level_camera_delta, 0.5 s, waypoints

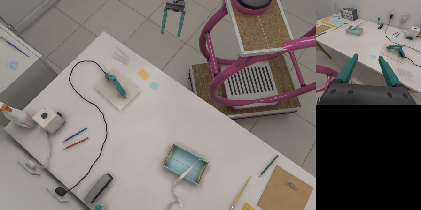R 55 925 694, -17 52 -84, -97 5 23, 64. Camera 1168, 0 94 35, 100 0 0

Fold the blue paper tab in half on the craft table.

R447653381548518490500
